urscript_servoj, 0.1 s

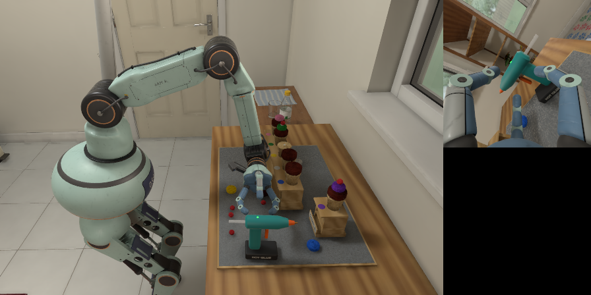R joints 0 56 103 -84 88 -13, 412 -247 887, -9 -99 -5, 0 5 -100, 66, tips 0 -41 146, 36 21 146, -36 20 146. Torso joints 259. Base. Camera 305 -843 1487, 1 83 -56, 100 -3 -3
servoj([-0.0046, 0.9744, 1.8027, -1.4691, 1.5424, -0.2203])
rq_move(136)
set_thumb([0.000, -0.041, 0.146])
set_index([0.036, 0.021, 0.146])
set_middle([-0.036, 0.020, 0.146])
set_torso([0.259])
set_base([0.000, 0.000, 0.0000])

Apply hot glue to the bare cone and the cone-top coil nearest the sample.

servoj([0.0016, 0.9747, 1.8022, -1.4737, 1.5387, -0.2199])
rq_move(135)
set_middle([-0.036, 0.021, 0.146])
